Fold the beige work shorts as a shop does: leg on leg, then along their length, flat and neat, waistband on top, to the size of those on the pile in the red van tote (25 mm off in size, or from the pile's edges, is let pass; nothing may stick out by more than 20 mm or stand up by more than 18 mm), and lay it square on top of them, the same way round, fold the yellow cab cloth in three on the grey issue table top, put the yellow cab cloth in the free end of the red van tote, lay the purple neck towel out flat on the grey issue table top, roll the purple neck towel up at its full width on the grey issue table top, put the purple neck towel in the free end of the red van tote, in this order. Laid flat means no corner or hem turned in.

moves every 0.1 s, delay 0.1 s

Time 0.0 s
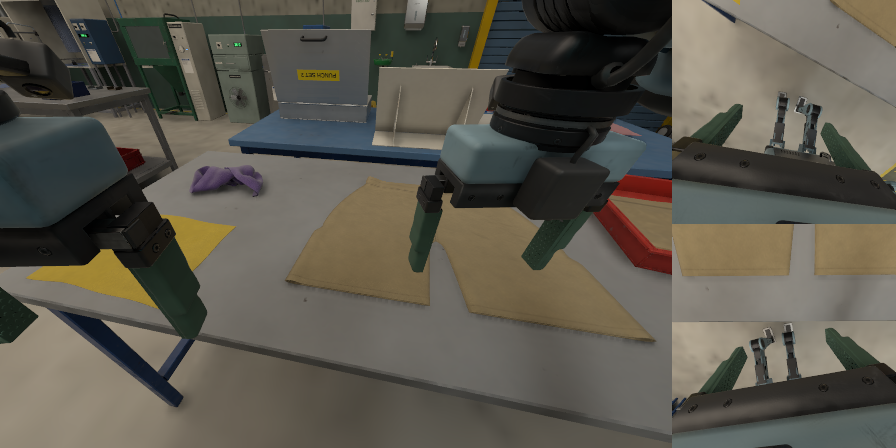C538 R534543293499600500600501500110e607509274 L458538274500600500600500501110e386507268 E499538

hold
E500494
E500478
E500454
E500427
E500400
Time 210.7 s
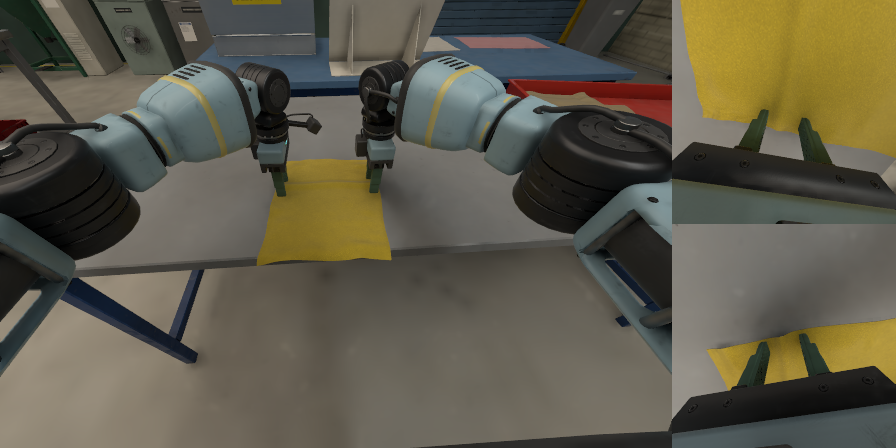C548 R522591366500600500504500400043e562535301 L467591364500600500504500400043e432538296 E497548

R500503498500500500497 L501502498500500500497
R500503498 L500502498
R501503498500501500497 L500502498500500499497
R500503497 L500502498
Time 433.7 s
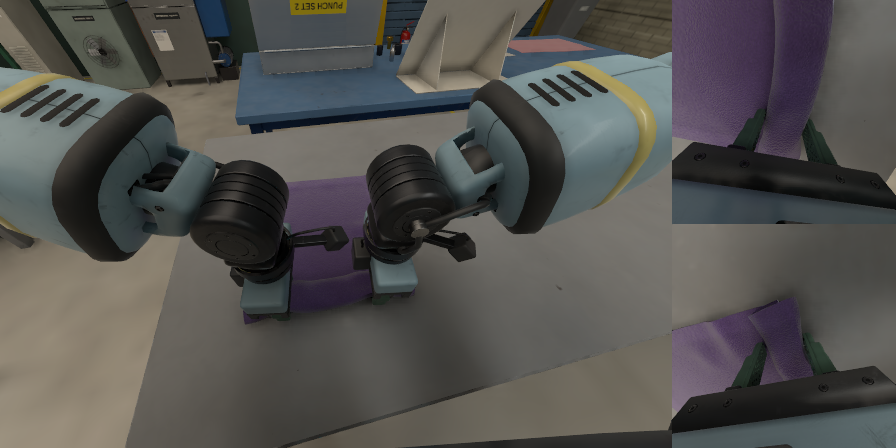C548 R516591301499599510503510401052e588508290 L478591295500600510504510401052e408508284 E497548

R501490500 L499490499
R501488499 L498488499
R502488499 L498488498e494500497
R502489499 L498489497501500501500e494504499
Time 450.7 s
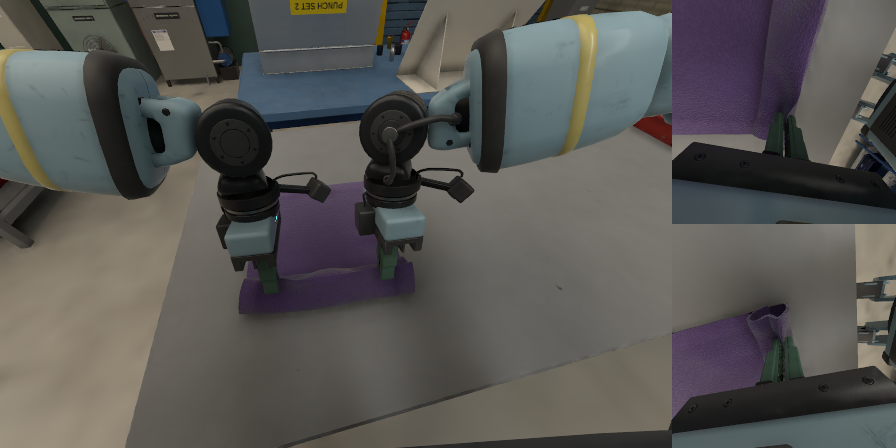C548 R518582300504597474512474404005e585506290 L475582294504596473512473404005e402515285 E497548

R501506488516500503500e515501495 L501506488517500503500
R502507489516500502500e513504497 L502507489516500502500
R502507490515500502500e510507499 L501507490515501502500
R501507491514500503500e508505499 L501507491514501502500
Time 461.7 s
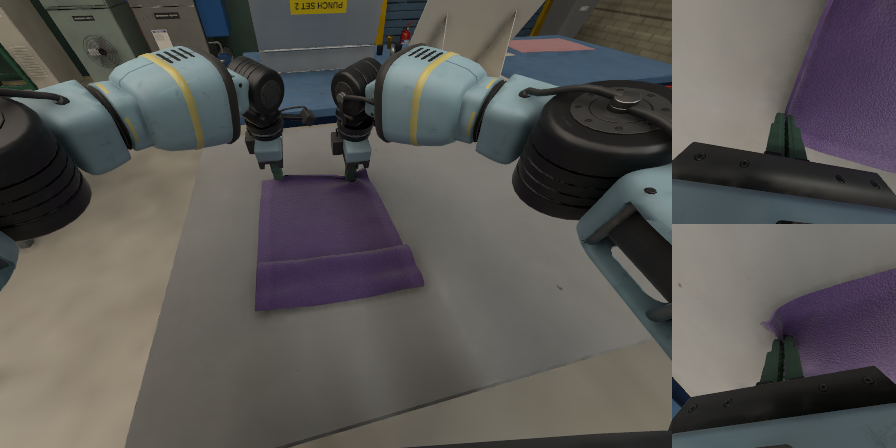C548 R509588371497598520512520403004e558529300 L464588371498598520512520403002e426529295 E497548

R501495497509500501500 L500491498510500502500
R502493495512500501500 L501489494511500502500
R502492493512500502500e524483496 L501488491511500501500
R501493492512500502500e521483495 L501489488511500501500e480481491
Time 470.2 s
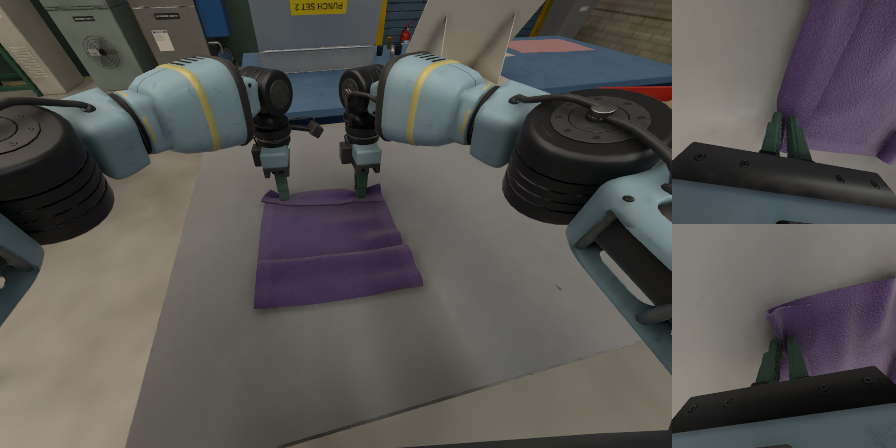C548 R514591358501599489513488401012e555531300 L469591356502599489512489401007e431531295 E497548

R501503500500500500495
hold
L499503500500500500497
hold
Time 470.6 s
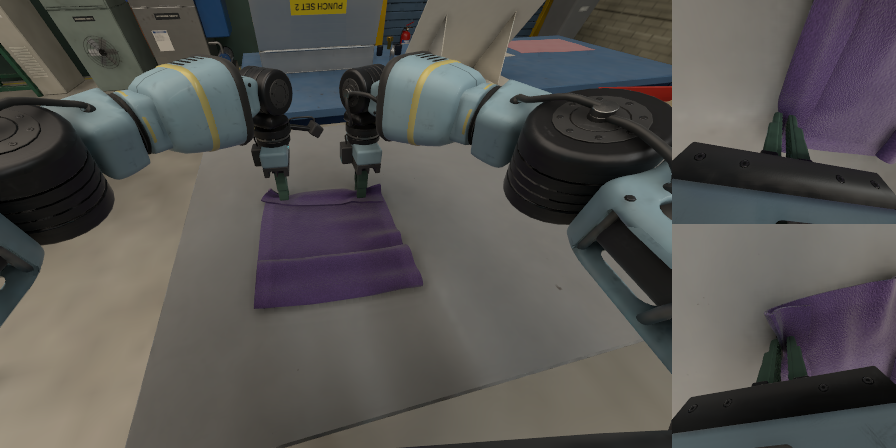C548 R514591358501599489513489401010e556531300 L469591356502599489512489401006e431531296 E497548

R500503500500500499496
hold
hold
hold
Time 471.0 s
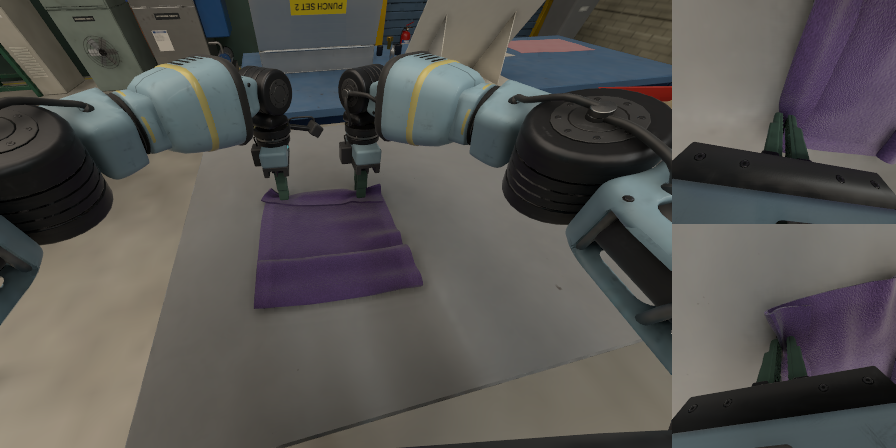C548 R514591358501599489513489401010e555531300 L469591356502599489512489401006e431531295 E497548

R501500501501500500500 L499500500501499501500
R500497502502500500500 L499496500502499501500
R500493503504500500500 L499493500504500501500
R500490504506500501497 L499490500506500501492
R501489503508500501497 L500489499507500501500
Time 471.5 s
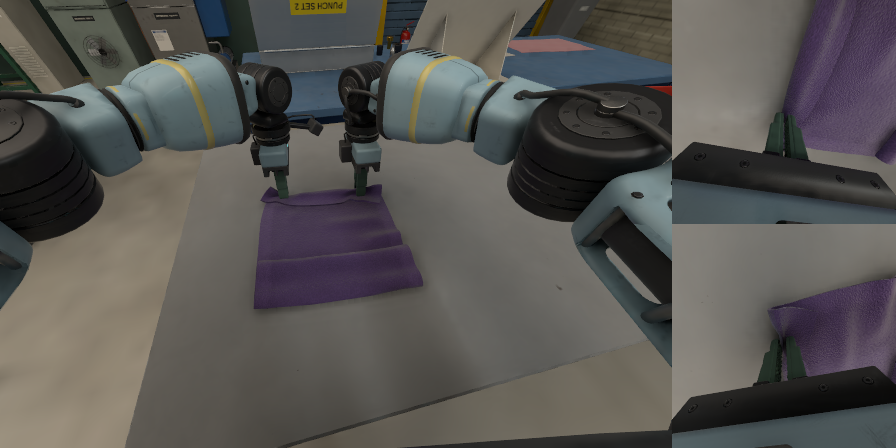C548 R514590359501600492513491401009e557530300 L469589355501600492513492401004e428529295 E497548

R500489501509500502497 L500489499509500501500
R500490500510500502500 L500489498510500501500
R500491500510500502500 L500490497510500501500e485485495
R500492500509500501500 L500492497509500502500e487485493
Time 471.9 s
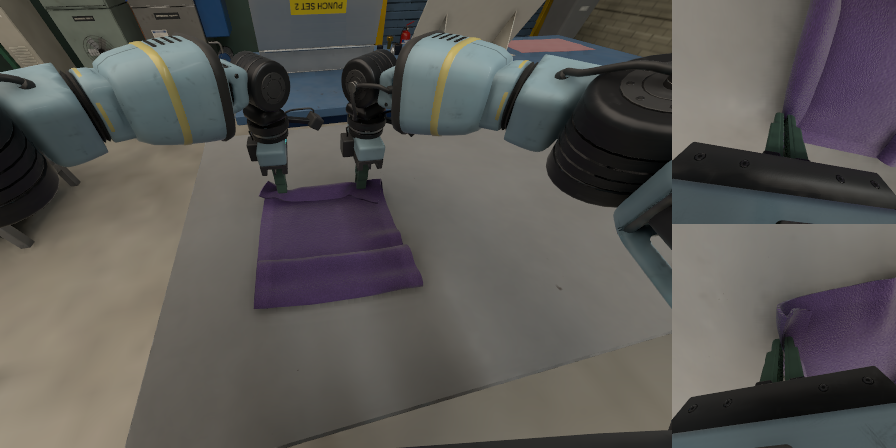C548 R514585359499600505513505401005e565524299 L469585355500600505513505401004e421524293 E497548

R501492499508500501500e513486496 L500494497508500502500e490489495
R501494498507500501500 L500496496506500501500e492491496
R500495498506500501500 L500495497505500500500
R500499498503500501500 L500498498503501500500
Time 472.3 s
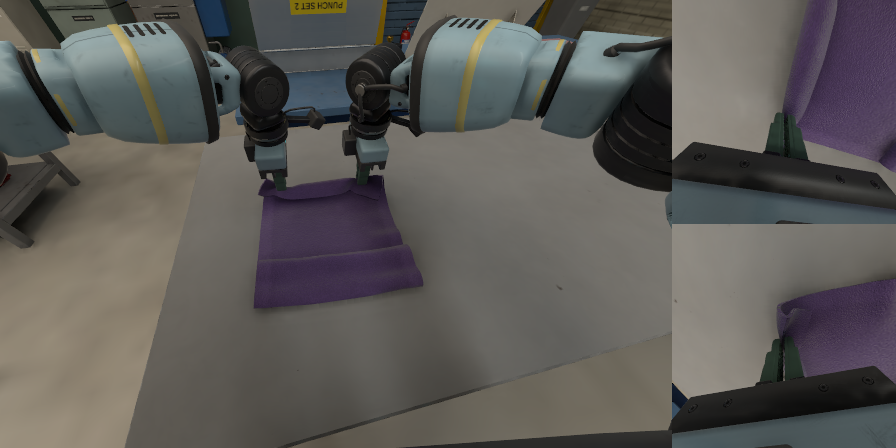C548 R514582359498599517513517402005e571518297 L470582354498599517513517402004e417519291 E497548

hold
hold
hold
hold
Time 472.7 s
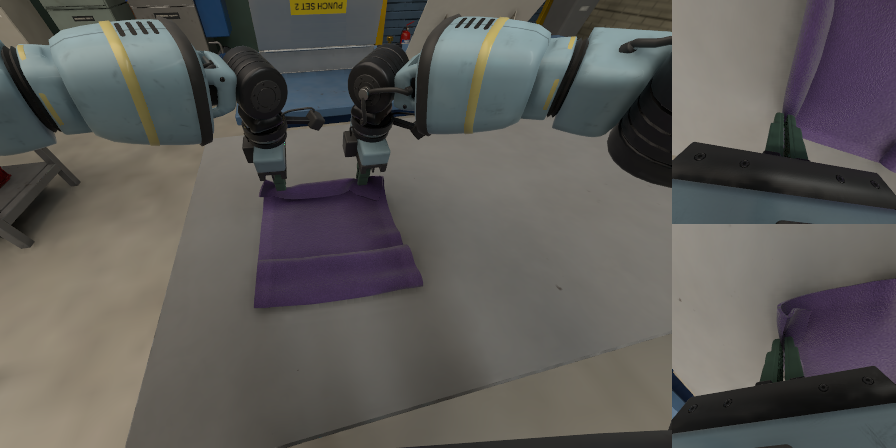C548 R514581359497598519513520403005e573518297 L470581353498598520512520403004e416518290 E497548

R500500499503500500500 L500500499503500501500
R500500498506500500500 L500500497506500501500
R501499496509500501500 L500499496509500501500
R501499495510500502500 L500499495510500501500
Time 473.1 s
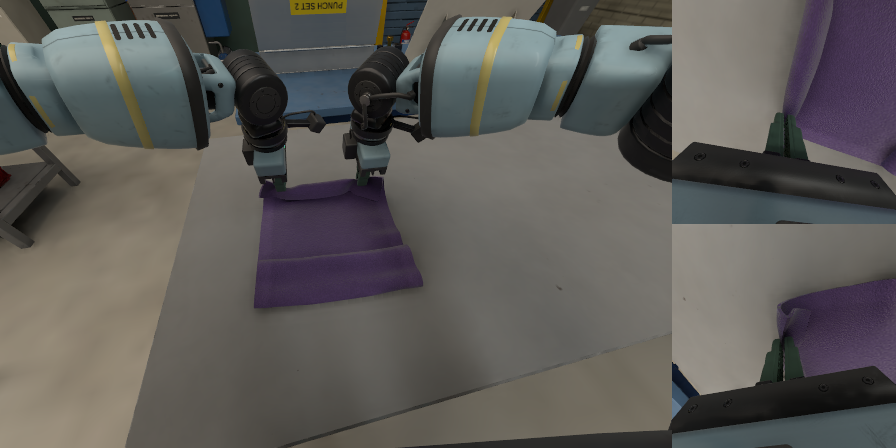C548 R514581358497597525513525404005e574517296 L470581352497597525512525404004e414517290 E497548

R501499495512500502500 L501499494511500502500
R502499494513500502500 L501499493512500502500
R502499493513500502500 L501500493513500502500
R501499492514500502500 L501499493514500502500
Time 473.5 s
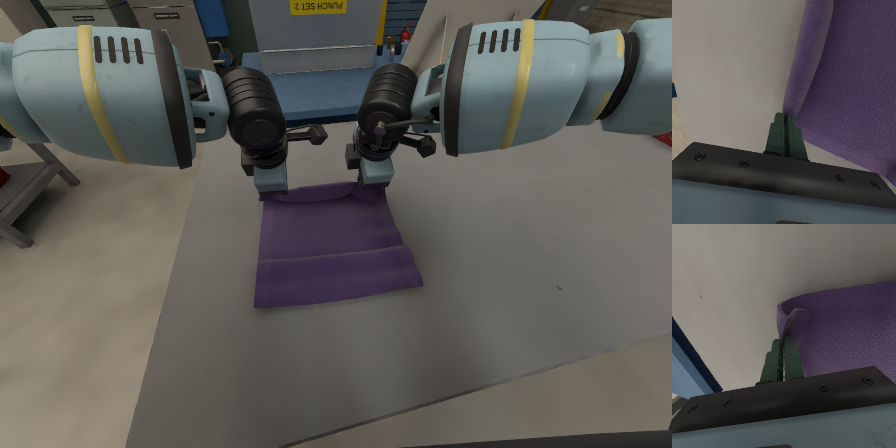C548 R515581356495591542512542410005e581513294 L470581350495591542511542410004e410514288 E497548

R501499492514500502500 L500499492514500502500e497490495
R501499491514500502500 L501498491514500502500
R502500491514500502500 L501499491514500502500
R501500492513500502500 L501501492513500502500
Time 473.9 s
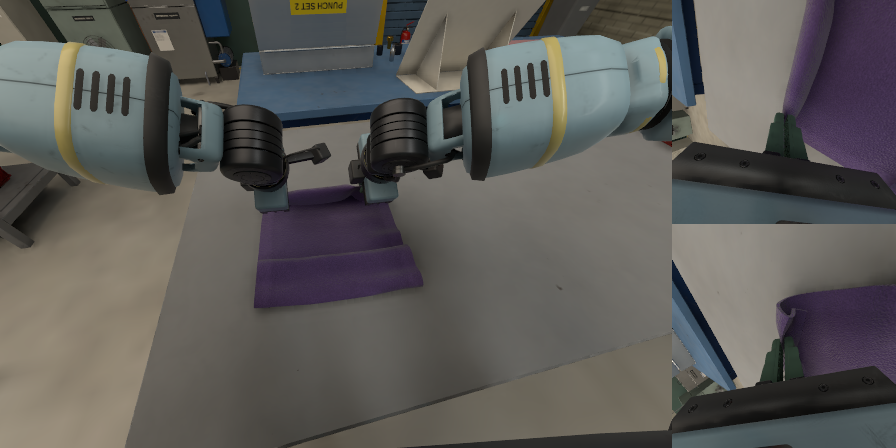C548 R515580352493580560510560421005e586510292 L471580346492580560510560421004e409510286 E497548

R501502492512500502500e504501499 L501503492512500502500
R501504492511500502500e503502500 L501504491511500502500
R502504491510500501500 L501505490510500502500
R502505490508500501500 L501505490508500501500
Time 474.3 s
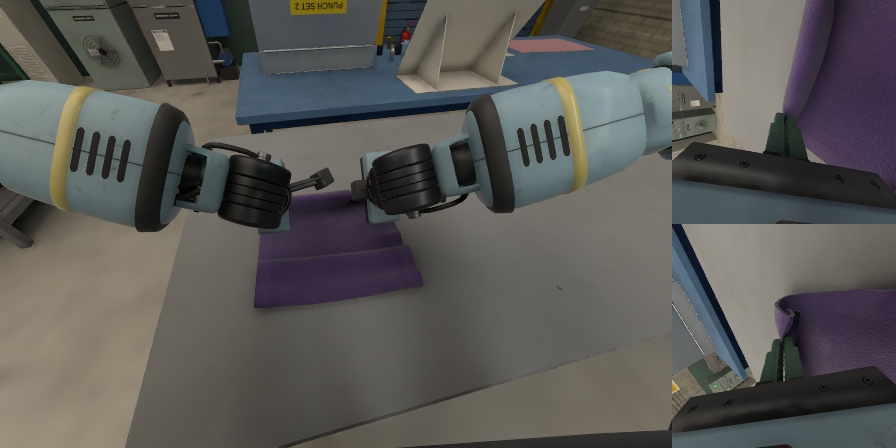C548 R515581349491568573509573433005e588511291 L471581343491568573508573433004e409510286 E497548

R502507489 L501507489
R501508489 L501508489
R501505493 L501506493
hold
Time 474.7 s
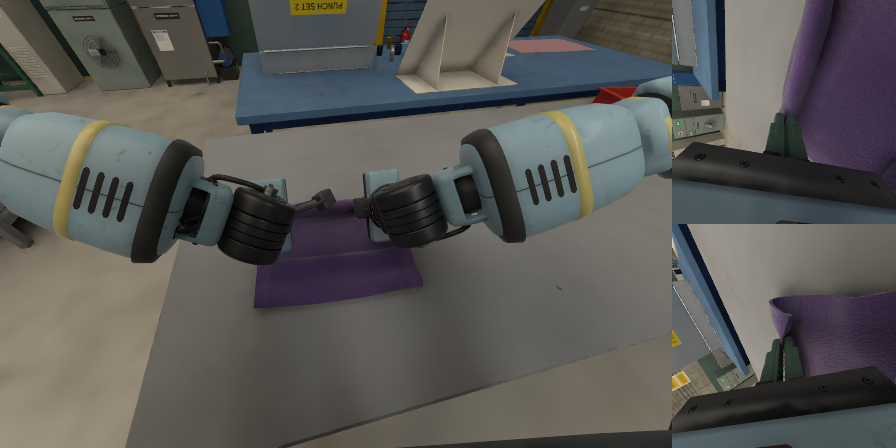C548 R516584344490564576508577437005e589513292 L471584338490564576508577437004e410512287 E497548

hold
R500500500
hold
R500502499 L500502500
R500503499 L500504499
R500504498 L500505498e503500501
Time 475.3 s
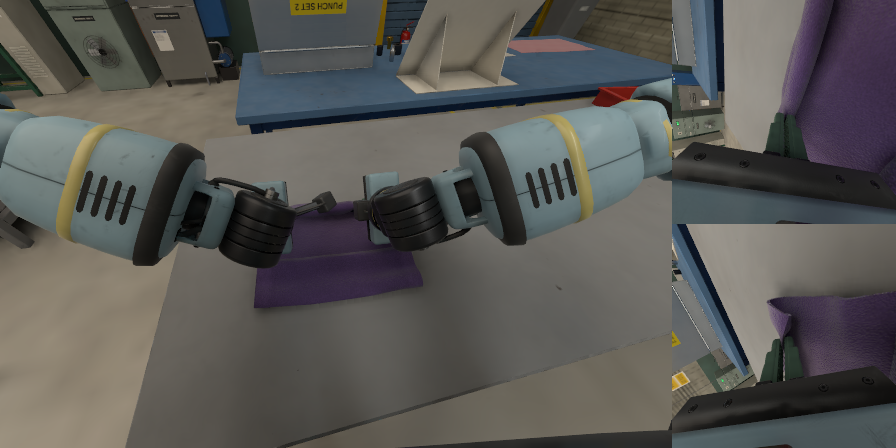C548 R516585344490564576508577437005e589514292 L472585338490564576508577436004e410513287 E497548

R501505497 L500505496
R501505496 L501505494
R501504496 L501505493
R501504496 L501504493
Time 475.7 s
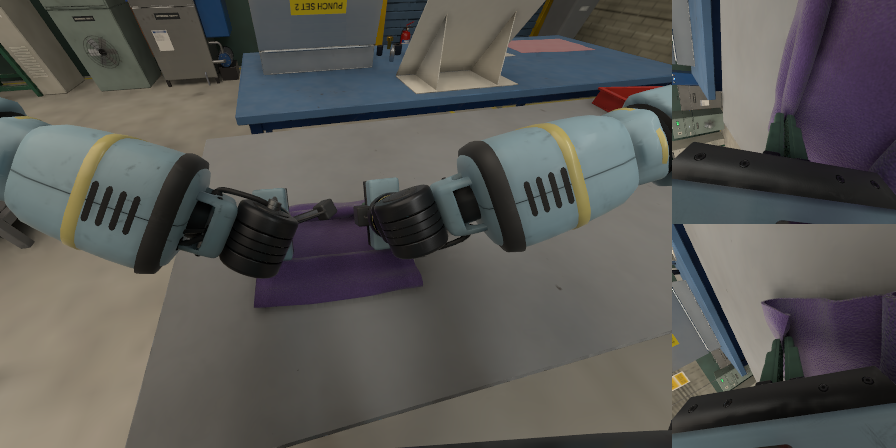C548 R516587342490564576508577437005e589515292 L472587336490564576508577437004e411513288 E497548

R501504495 L500503493
R501503496 L500503494
R501502497 L500502496
L500501498
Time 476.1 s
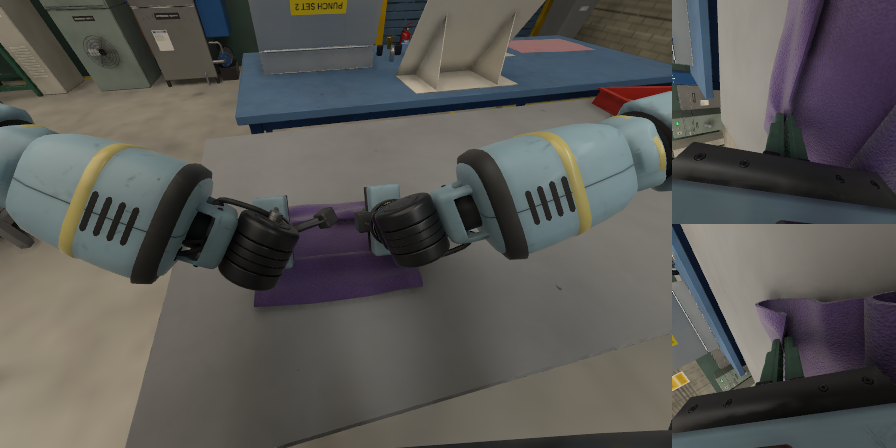C548 R516588341490564576508577437005e589516292 L472588333490564576508577437004e412514288 E497548

R500500499
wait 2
R500499500500500500512 L500499499500500500512
R500498500 L500498499
R500497500 L500497499
